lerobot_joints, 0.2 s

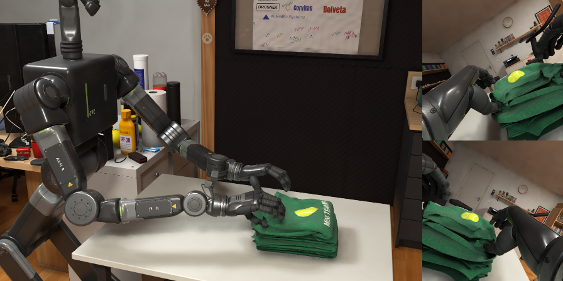R joints 28 13 -23 75 0 -11 30, 673 -133 904, 71 27 -65, 67 4 74, 48, tips 14 14 124, 21 77 125, 4 77 125, -13 78 122, -28 80 110. L joints 39 11 -53 72 -47 -36 93, 664 25 905, 74 -18 -65, -67 -4 -74, 49, tips 14 -13 124, 21 -77 125, 4 -77 125, -13 -78 121, -27 -80 110. Torso joints 337. Base. Camera 839 -1316 1531, -27 91 -32, 96 28 0
{"right_j1.pos": 27.9, "right_j2.pos": 12.8, "right_j3.pos": -22.5, "right_j4.pos": 74.8, "right_j5.pos": -0.5, "right_j6.pos": -11.0, "right_j7.pos": 30.1, "right_grip.pos": 50, "right_thumb_x.pos": 13.8, "right_thumb_y.pos": 14.0, "right_thumb_z.pos": 124.3, "right_index_x.pos": 21.2, "right_index_y.pos": 76.7, "right_index_z.pos": 125.3, "right_middle_x.pos": 3.7, "right_middle_y.pos": 76.9, "right_middle_z.pos": 125.2, "right_ring_x.pos": -12.7, "right_ring_y.pos": 77.5, "right_ring_z.pos": 121.7, "right_little_x.pos": -27.8, "right_little_y.pos": 79.6, "right_little_z.pos": 109.5, "left_j1.pos": 38.8, "left_j2.pos": 11.2, "left_j3.pos": -52.9, "left_j4.pos": 72.1, "left_j5.pos": -47.3, "left_j6.pos": -36.3, "left_j7.pos": 92.9, "left_grip.pos": 51, "left_thumb_x.pos": 14.1, "left_thumb_y.pos": -13.2, "left_thumb_z.pos": 124.4, "left_index_x.pos": 21.2, "left_index_y.pos": -76.7, "left_index_z.pos": 125.3, "left_middle_x.pos": 4.3, "left_middle_y.pos": -76.8, "left_middle_z.pos": 125.2, "left_ring_x.pos": -12.7, "left_ring_y.pos": -77.6, "left_ring_z.pos": 121.4, "left_little_x.pos": -27.1, "left_little_y.pos": -79.6, "left_little_z.pos": 109.5, "t1.pos": 337.0, "forward.pos": 0.0, "left.pos": 0.0, "turn_left.pos": 0.0}

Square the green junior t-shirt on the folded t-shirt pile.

{"right_j1.pos": 28.3, "right_j2.pos": 12.8, "right_j3.pos": -22.7, "right_j4.pos": 74.6, "right_j5.pos": -0.4, "right_j6.pos": -11.1, "right_j7.pos": 30.1, "right_grip.pos": 49, "right_thumb_x.pos": 13.8, "right_thumb_y.pos": 15.0, "right_thumb_z.pos": 124.3, "right_index_x.pos": 21.1, "right_index_y.pos": 76.4, "right_index_z.pos": 125.3, "right_middle_x.pos": 3.7, "right_middle_y.pos": 76.5, "right_middle_z.pos": 125.1, "right_ring_x.pos": -12.6, "right_ring_y.pos": 77.0, "right_ring_z.pos": 121.7, "right_little_x.pos": -27.7, "right_little_y.pos": 79.1, "right_little_z.pos": 109.5, "left_j1.pos": 39.4, "left_j2.pos": 11.4, "left_j3.pos": -53.5, "left_j4.pos": 72.2, "left_j5.pos": -46.8, "left_j6.pos": -36.6, "left_j7.pos": 92.9, "left_grip.pos": 51, "left_thumb_x.pos": 13.1, "left_thumb_y.pos": -13.2, "left_thumb_z.pos": 124.4, "left_index_x.pos": 21.2, "left_index_y.pos": -76.4, "left_index_z.pos": 125.3, "left_middle_x.pos": 4.4, "left_middle_y.pos": -76.0, "left_middle_z.pos": 125.1, "left_ring_x.pos": -12.7, "left_ring_y.pos": -77.1, "left_ring_z.pos": 121.4, "left_little_x.pos": -27.0, "left_little_y.pos": -79.5, "left_little_z.pos": 109.5, "t1.pos": 337.0, "forward.pos": 0.1, "left.pos": 0.1, "turn_left.pos": 0.0}
